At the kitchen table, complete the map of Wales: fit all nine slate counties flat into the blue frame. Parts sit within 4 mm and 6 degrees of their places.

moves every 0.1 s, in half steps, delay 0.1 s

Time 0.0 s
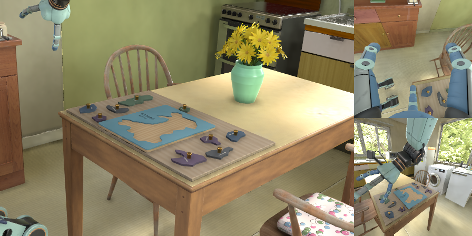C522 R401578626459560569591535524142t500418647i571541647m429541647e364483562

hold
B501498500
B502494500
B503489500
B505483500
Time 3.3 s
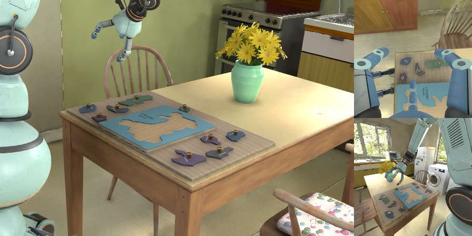C522 R456592625452576544587540528099t500438647i548528647m452528647e429491560

R522548544475494488500t500508500i490494500m510494500
R522550544475496484500t500508500i490494500m510494500
R524552544476496482500t500508500i490494500m510494500
R522554544476498480500t500509500i489494500m511494500
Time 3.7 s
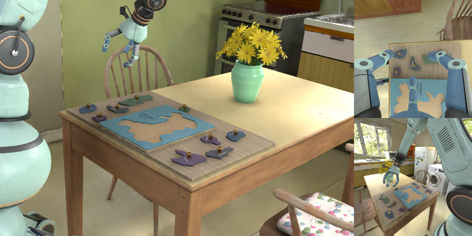C522 R462604634459587526590535525075t500448647i536521647m464521647e435497570

R522556544478500478500t500511500i489494500m511494500
R522556546480502476500t500512500i489494500m511494500
R520556544482504476500t500512500i495497500m505497500
R520556542484504474500t500512500i495497500m505497500
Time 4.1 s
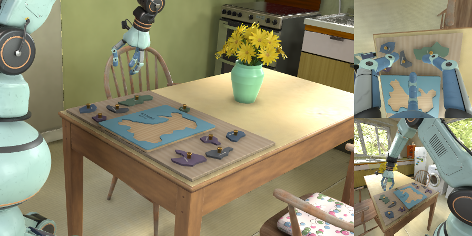C522 R467616643474596511595523519048t500462647i525514647m475514647e438505581

R520558542484504472500t500513500
R520558542488504473500t500504499i493496498m507496498
R518556540492504473500t500512495i482489491m518489491
R513548529494504481500t500504499i496497498m504497498
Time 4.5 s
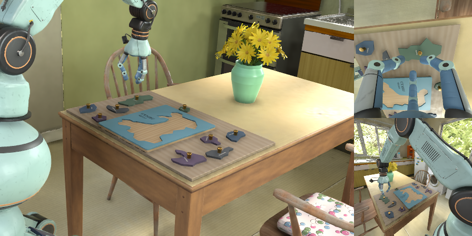C522 R472629652494600502599506515029t500473646i517510645m483510645e438514592

R509540517495504488500t500511497i491495496m509495496
R505524509t500498503i510506505m490506505
R502512502t500497502
hold
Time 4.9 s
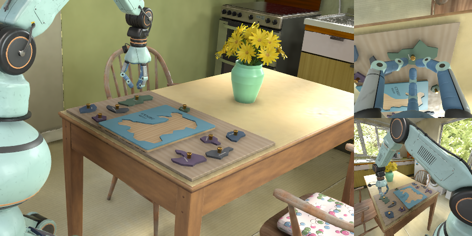C522 R474635654500600500599500513027t500477646i518510645m482510645e439519596

hold
hold
hold
R502510496
R504524496
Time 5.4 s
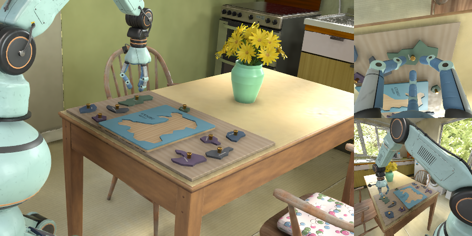C522 R474636654500600500599500514034t500475647i522512647m478512647e439519596

R504532496
R504532498
R502528498
R500522500
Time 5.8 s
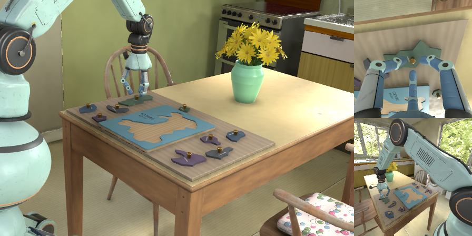C522 R475642654499600500599501513034t500475647i522512647m478512647e440523598

R500514500
hold
R500502500
hold
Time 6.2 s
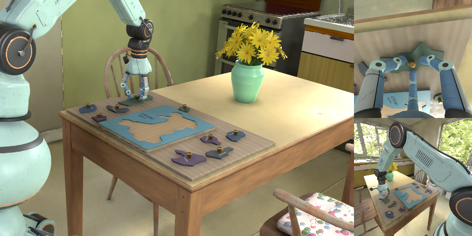C522 R475645654500600500599500513034t500475647i522512647m478512647e441524598

hold
Rt500512500i489494500m511494500
hold
Rt500512500i488493499m512493499
Rt500503499i495497498m505497498
Rt500504497i493496495m507496495
